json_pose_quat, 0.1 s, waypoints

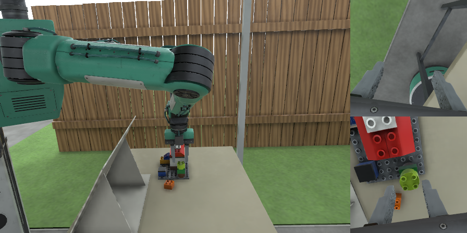R 521 -213 89, 1 0 -100, 86 -51 1, 40. L 743 224 212, -1 0 -100, -28 -96 0, 73. Base. Camera 95 -943 521, 47 84 -29, 87 -50 -4
{"right": {"position": [0.521, -0.213, 0.089], "rotation": [0.004, 0.870, 0.493, 0.002], "gripper": 0.040}, "left": {"position": [0.743, 0.224, 0.212], "rotation": [0.002, 0.990, -0.142, -0.003], "gripper": 0.073}, "base": [0.000, 0.000, 0.000]}

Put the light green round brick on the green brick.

{"right": {"position": [0.499, -0.226, 0.134], "rotation": [0.003, 0.870, 0.493, 0.001]}}
